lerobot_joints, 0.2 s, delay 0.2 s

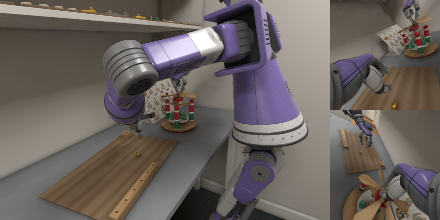R joints 78 70 -77 122 78 -50 0, 399 -184 227, -1 -1 -100, 64 77 -1, 1, tips 15 35 124, 16 57 125, 7 45 62, -10 42 56. L joints 88 69 -119 109 36 3 44, 408 187 121, 11 -34 -94, -74 60 -30, 32, tips 15 -23 124, 24 -70 125, 6 -70 125, -10 -40 66. Torso joints 521. Base. Camera -139 780 501, 53 -78 -33, -84 -55 -4
{"right_j1.pos": 78.3, "right_j2.pos": 70.5, "right_j3.pos": -77.2, "right_j4.pos": 121.7, "right_j5.pos": 78.4, "right_j6.pos": -49.9, "right_j7.pos": 0.4, "right_grip.pos": 1, "right_thumb_x.pos": 15.3, "right_thumb_y.pos": 34.9, "right_thumb_z.pos": 123.8, "right_index_x.pos": 16.0, "right_index_y.pos": 57.2, "right_index_z.pos": 124.9, "right_middle_x.pos": 6.7, "right_middle_y.pos": 45.3, "right_middle_z.pos": 62.4, "right_ring_x.pos": -10.2, "right_ring_y.pos": 42.2, "right_ring_z.pos": 56.3, "left_j1.pos": 88.2, "left_j2.pos": 69.0, "left_j3.pos": -118.7, "left_j4.pos": 108.7, "left_j5.pos": 36.0, "left_j6.pos": 2.7, "left_j7.pos": 44.4, "left_grip.pos": 33, "left_thumb_x.pos": 15.3, "left_thumb_y.pos": -23.3, "left_thumb_z.pos": 124.5, "left_index_x.pos": 23.7, "left_index_y.pos": -70.1, "left_index_z.pos": 125.1, "left_middle_x.pos": 5.9, "left_middle_y.pos": -69.7, "left_middle_z.pos": 124.9, "left_ring_x.pos": -9.9, "left_ring_y.pos": -40.3, "left_ring_z.pos": 65.6, "t1.pos": 521.1, "forward.pos": 0.0, "left.pos": 0.0, "turn_left.pos": 0.0}

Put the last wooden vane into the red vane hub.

{"right_j1.pos": 78.3, "right_j2.pos": 70.5, "right_j3.pos": -77.2, "right_j4.pos": 121.8, "right_j5.pos": 78.4, "right_j6.pos": -49.9, "right_j7.pos": 0.4, "right_grip.pos": 0, "right_thumb_x.pos": 16.2, "right_thumb_y.pos": 44.8, "right_thumb_z.pos": 120.8, "right_index_x.pos": 17.2, "right_index_y.pos": 48.2, "right_index_z.pos": 121.7, "right_middle_x.pos": 6.6, "right_middle_y.pos": 44.8, "right_middle_z.pos": 63.1, "right_ring_x.pos": -10.2, "right_ring_y.pos": 42.2, "right_ring_z.pos": 56.2, "left_j1.pos": 86.8, "left_j2.pos": 64.8, "left_j3.pos": -117.7, "left_j4.pos": 109.3, "left_j5.pos": 34.3, "left_j6.pos": -16.6, "left_j7.pos": 45.7, "left_grip.pos": 33, "left_thumb_x.pos": 15.5, "left_thumb_y.pos": -23.6, "left_thumb_z.pos": 124.1, "left_index_x.pos": 23.7, "left_index_y.pos": -69.8, "left_index_z.pos": 125.1, "left_middle_x.pos": 5.9, "left_middle_y.pos": -69.7, "left_middle_z.pos": 124.9, "left_ring_x.pos": -10.0, "left_ring_y.pos": -41.0, "left_ring_z.pos": 64.9, "t1.pos": 521.1, "forward.pos": 0.0, "left.pos": -0.1, "turn_left.pos": 0.0}
